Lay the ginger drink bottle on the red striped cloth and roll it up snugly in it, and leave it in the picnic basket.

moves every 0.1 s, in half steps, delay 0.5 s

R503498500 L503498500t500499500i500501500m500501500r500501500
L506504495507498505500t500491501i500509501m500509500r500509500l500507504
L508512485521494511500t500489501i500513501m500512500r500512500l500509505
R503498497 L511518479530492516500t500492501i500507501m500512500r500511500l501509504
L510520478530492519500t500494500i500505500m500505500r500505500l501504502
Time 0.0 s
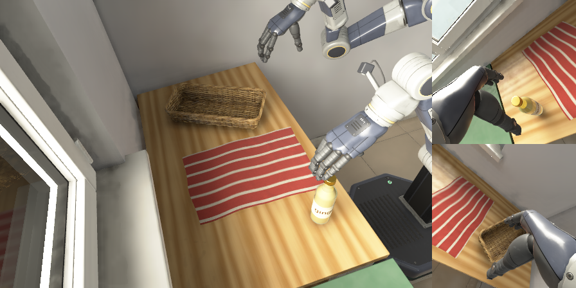C549 R535631454500600500404500472096t515488623i521606624m504606625r487607622l472604602e587647487 L551642356500600500596500528096t515512623i521394624m504394625r487393622l472396602e619655359

L510520478530492519500t500494501m500501500r500503500l500502501
L511520479531492518500t500483501i500509501m500502500
L511520482530492516500t500495500i500501500
L510522481529492517500t500504499i500499500m500501500
L510522481530492519500t500509499i500496499
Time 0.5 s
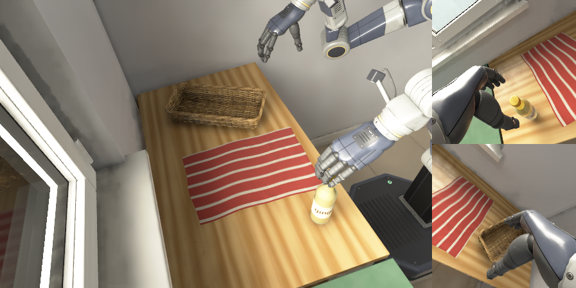C549 R535631454500600500404500472096t515488623i521606624m504606625r487607622l472604602e587647487 L552645354491598516594503533081t515502624i521405626m504406625r488405622l472405607e623659359

L513522481531492518500
L511522482530492516500
L510524484529492517500
L511524485530492519500
L514524488531492518500
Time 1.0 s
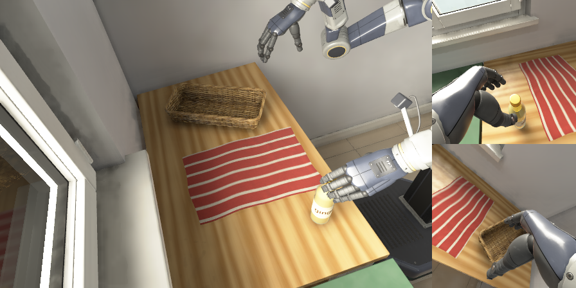C549 R535631454500600500404500472096t515488623i521606624m504606625r487607622l472604602e587647486 L554651349472586543590509542073t515497624i521409626m504408625r488407622l472406608e635670361

L512526489530492516500
L511528491529492517500
L510528494530492519500
L512528495531494518500
L512530495530494516500
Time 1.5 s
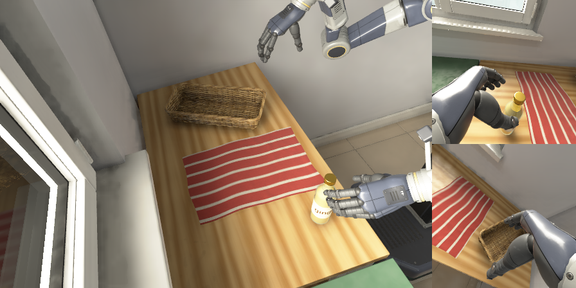C549 R535631454500600500404500472096t515488623i521606624m504606625r487607622l472604602e587647486 L555656346457567561586509550076t515499624i521408625m504408625r488407622l472406608e645677363

L512530495529492517500
L511530498530492519500
L511530501531492518500
L511530498531492518500
L510530499530492516500
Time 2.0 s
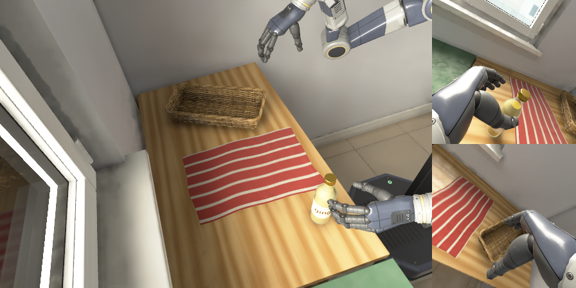C549 R535631454500600500404500472096t515488623i521606624m504606625r487607622l472604602e587647486 L557663344444539573581507558076t515499624i521408625m504408625r488407622l472406608e658682367

L510524499522494513500
L506510500511496506500
hold
L501498502
hold
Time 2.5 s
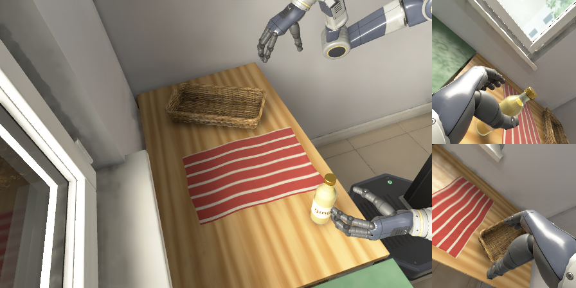C549 R535631454500600500404500472096t515488623i521606624m504606625r487607622l472604602e587647486 L560671343434505575575501566076t515499624i521408625m504408625r488407622l472406608e674685370

hold
L503498500
hold
L506498500
hold
L503498500
hold
R503500500 L500500500
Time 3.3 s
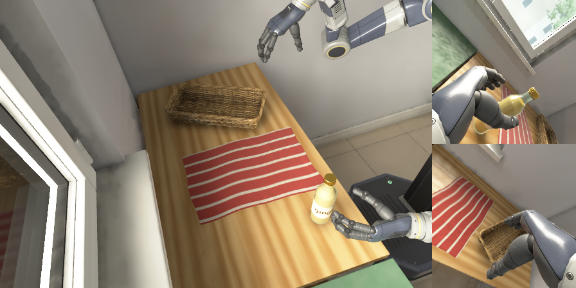C549 R535631454500600500404500472096t515488623i521606624m504606625r487607622l472604602e587647486 L560672343432500574574500568076t515499624i521408625m504408625r488407622l472406608e676685370

R503510500e500512500 L502510499e494512500
R503526500e500528500 L503526500e496528501
R503542500e502542499 L503542500e497540500
R503548500e503548500 L503548500e497542500
R502544499e503546500 L502546499e497542500
R503534500e497536500 L501536502e496540498
R503518500e494522500 L503518500e496530498
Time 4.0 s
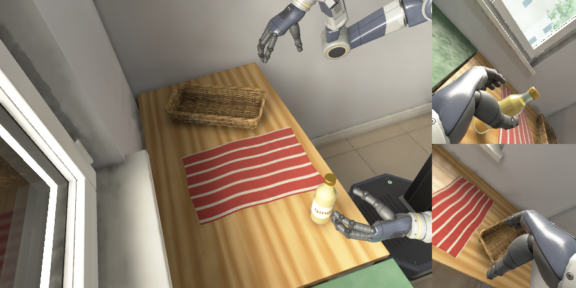C549 R535632454500600500404500472096t515488623i521606624m504606625r487607622l472604602e587648486 L560673343432500574574500568076t515499624i521408625m504408625r488407622l472406608e676686370

hold
hold
hold
hold
L498502504
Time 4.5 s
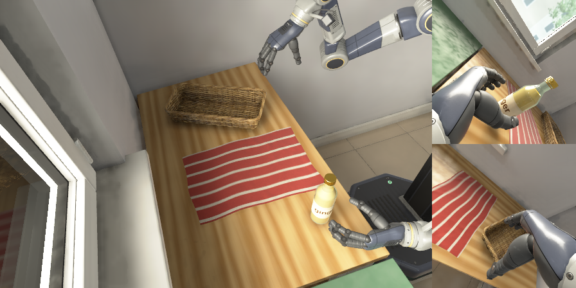C549 R535644454500600500404500472096t515488623i521606624m504606625r487607622l472604602e587660487 L560685343432500574574500568076t515499624i521408625m504408625r488407622l472406608e676697370

L479504524
L459506544499502498500t500497500i500503500m500503500r500503500l500502501
L456504547t500492501i500505501m500502500
L466502537500500500500t500497500i500503500m500502500
L484500522t500490500i500506500m500503500
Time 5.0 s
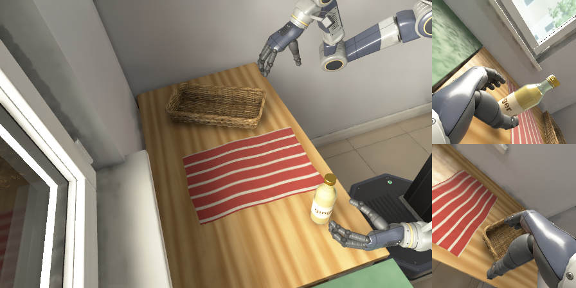C549 R535645454500600500404500472096t515488623i521606624m504606625r487607622l472604602e587661487 L560685343432500574574500568076t515499624i521408625m504408625r488407622l472406608e676698370

L497498505t500502500i500499500m500501500
Lt500503500
Lt500498500i500504500m500504500r500504500l501504501
Lt500490500i500510500m500512500r500512500l501512501
Li500510500m500512500r500512500l500513501
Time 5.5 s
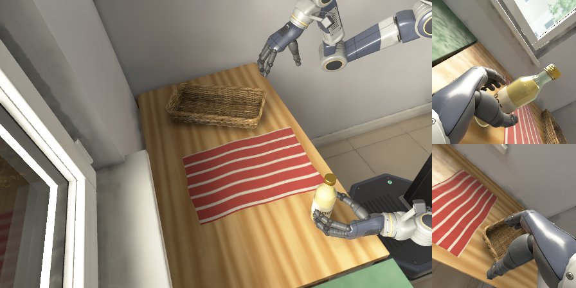C549 R535645454500600500404500472096t515488623i521606624m504606625r487607622l472604602e587661487 L551687353433500574574500567068t515493625i521412626m504410625r488410622l472408608e673698370

Lt500490500i500512500m500512500r500512500l500511500
Lt500502500i500506500m500501500r500508500
Lt501487498i500506499m500503499r500502500l500502500
Lt502470493i499512497m500506498r500503499
L503500503t504458487i499517495m500509497r500505499
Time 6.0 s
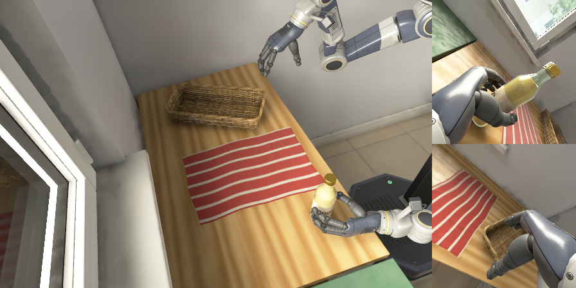C549 R535645454500600500404500472096t515488623i521606624m504606625r487607622l472604602e587661487 L551687353433500574574500567058t515490625i521417626m504416625r488414622l473414610e673698370

L504498502t503462488i499519495m500510497r500506499
L503490500t503461488i500524495m500515497l500501500
L502480499r501506499
L502464499
L503456500t503461487r501506499
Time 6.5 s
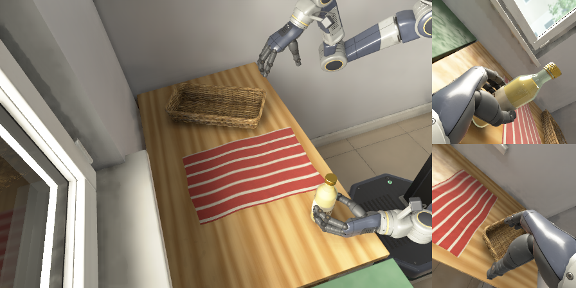C549 R535645454500600500404500472096t515488623i521606624m504606625r487607622l472604602e587661487 L551687353433500574574500567048t515485624i521422625m504422625r487421622l473424610e673698370

L503468500
L503486500
hold
hold
L503496500 B503499500
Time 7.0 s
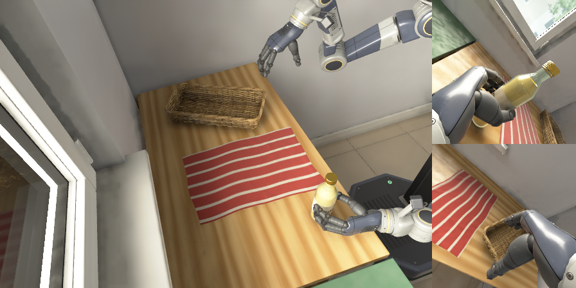C549 R535645454500600500404500472096t515488623i521606624m504606625r487607622l472604602e587661487 L551682353433501574574500567047t515484624i521422625m503422626r487421622l472424610e672698370

B511496499
B522491497
B533486495
B542482494
B548480493
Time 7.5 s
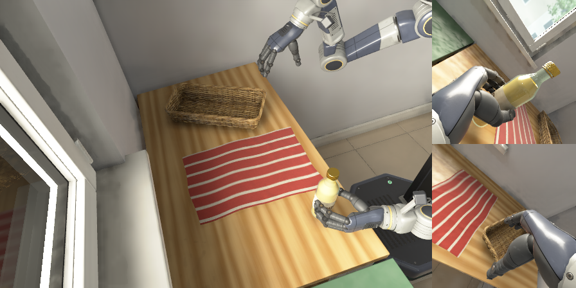C549 R535645454500600500404500472096t515488623i521606624m504606625r487607622l472604602e587661487 L551680354433500574574500567047t515484624i521423625m503422626r487421622l472424610e671698370

B550479493
B549479493
R508496501 B546480494
B541483495
B532487496
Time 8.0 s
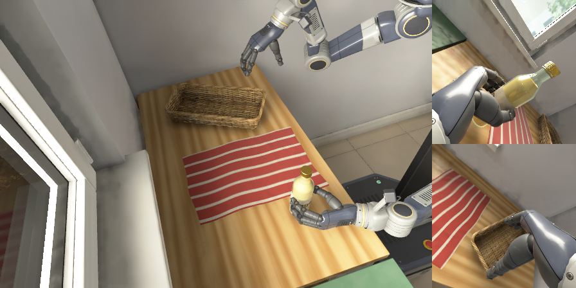C549 R518645458500600500404500473096t515488623i521606624m504606625r487607622l472604602e573661489 L532680357434500575575500566047t515484624i521423625m503422626r487421622l472424610e656698372

B522491497
B510496498
hold
hold
hold
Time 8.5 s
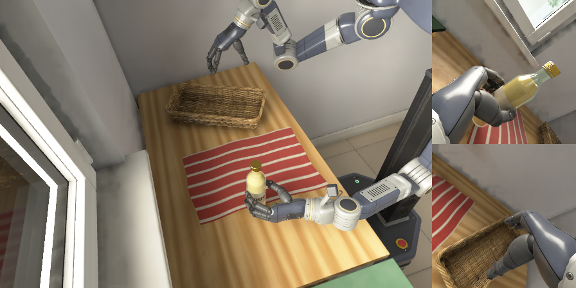C549 R491645465500600500403500476096t515488623i521606624m504606625r487607622l472604602e547661495 L503680365436501577577500564047t515484624i521423625m503422626r487421622l472424610e628698376

hold
Lt505460487i499522495m501514496l499500500
hold
hold
Ll501501500
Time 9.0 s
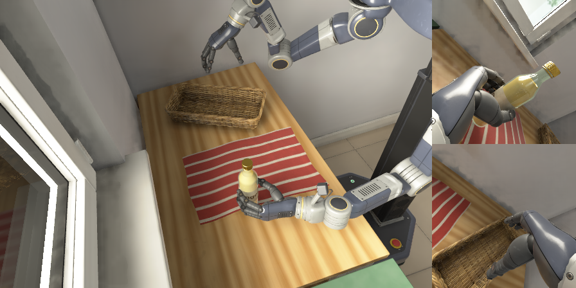C549 R489644466500600500403500476096t515488623i521606624m504606625r487607622l472604602e541661497 L500679365436500577577500564047t515484624i521423625m503422626r487421622l472424610e621698377

hold
Rt500502501i500498501m500498500r500498500l500498501
R507506499498498501500t500510501i500490501m500489500r500489500l500492504 L502494506490504495500
R516514497498496504500t500511501i500489501m500488500r500488500l500492504e515518511 L503488513477506489500
R521518497500496506500t500514500i500488500m500488500r500488500e521522518 L506486519468508485500
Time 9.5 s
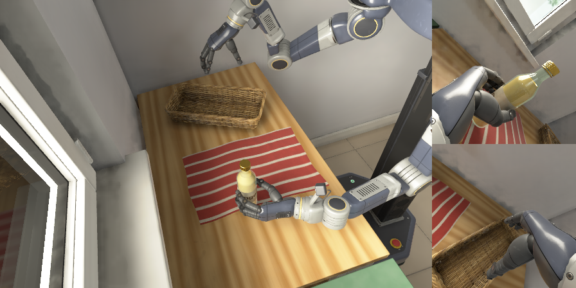C549 R488645466500600500403500476096t515488623i521606624m504606625r487607622l472604602e541661497 L499680366436500577577500564047t515484624i520423625m504422626r487422622l472424610e621698377

R523518499498496504500t500512500i500489500m500488500r500488500l501495503e521522518 L507488520468508485500t503460487
R521518497497496505500t500513500i500488500m500488500r500488500l501488503e522522516 L506488522468508485500
R520518496497496505500t500514500i500488500m500488500r500488500l500484503e523522514 L505492524468508485500
R520518496498494504500t500506500i500489500m500489500r500489500l500488501e523520514 L507494526468508485500
R521518497498494504500t500508500i500497500m500498500r500495500e525520513 L508496530468508485500
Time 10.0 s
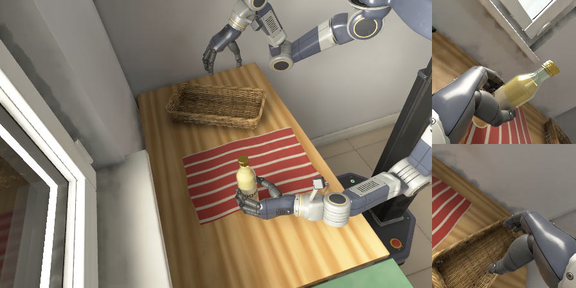C549 R490647466498600499403498474082t515498624i521595626m504596625r488596622l472597606e543663498 L500679367439513578579502561047t516484624i520423625m504422626r487422622l473425610e620698377

R521518497498496504500t500499500i500499500m500498500l500503499e525524510 L509496532468508485500
R521520497498496504500t500503500i500498500m500498500r500499500l500498500 L509498532468510485500
R521520497498496504500t501509499i500492499m500495499r500498500 L506502532468510485500
R519518497497496505500t500501500i500498500m500498500l500499500 L506504534468508485500
R519518497497494505500t499500500m500499500l500499500 L508506536470508484500
